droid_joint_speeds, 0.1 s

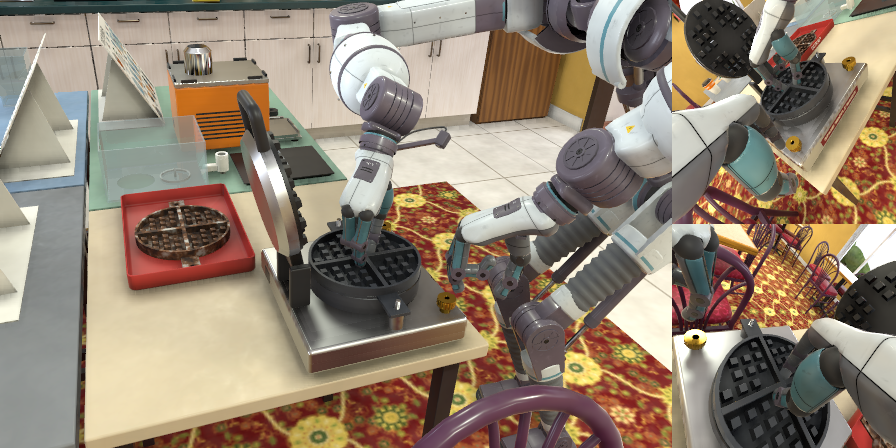R joints 109 7 -94 101 52 -59 48, 596 318 111, 0 0 -100, 57 82 0, 6, tips 22 40 153, 24 77 155, 9 56 79. L joints 41 119 -51 139 24 -15 73, 432 439 123, 0 0 -100, -96 27 0, 26, tips 21 -26 153, 22 -90 155, 9 -54 92. Torso joints 397. Camera 750 1134 640, -11 -86 -50, -99 10 4

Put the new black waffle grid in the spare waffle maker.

[0.12, 0.04, 0.11, 0.11, 0.14, -0.12, -0.01, 0.92, -0.001, -0.023, 0.000, -0.006, 0.028, 0.000, 0.000, 0.000, 0.000, -0.12, -0.08, 0.16, -0.02, 0.06, -0.08, -0.02, 0.78, 0.000, 0.000, 0.000, 0.000, 0.000, 0.000, 0.000, 0.000, 0.000, 0.000]
